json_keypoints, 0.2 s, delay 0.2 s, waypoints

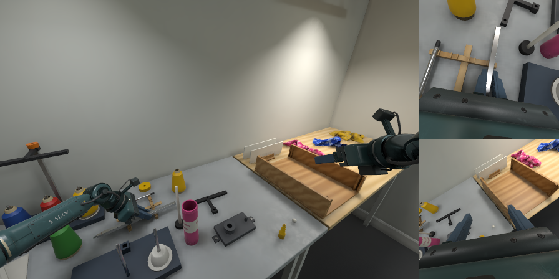R 485 -401 316, 79 0 -61, -1 -100 0, 80. L 597 194 29, 27 -54 -80, -90 -45 0, 11. Base. Head -5 24. Camera 121 -8 559, 91 -8 -41, -9 -100 0
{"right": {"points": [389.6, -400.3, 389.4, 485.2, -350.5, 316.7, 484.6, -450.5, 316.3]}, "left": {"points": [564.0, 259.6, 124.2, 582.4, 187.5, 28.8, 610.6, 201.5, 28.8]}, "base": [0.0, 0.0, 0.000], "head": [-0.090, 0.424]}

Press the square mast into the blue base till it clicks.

{"right": {"points": [389.3, -401.2, 389.1, 484.7, -350.6, 316.7, 485.0, -450.6, 316.3]}, "left": {"points": [552.2, 264.3, 172.0, 574.4, 192.6, 77.9, 591.3, 203.2, 76.0]}, "base": [-0.3, -0.2, 0.000]}
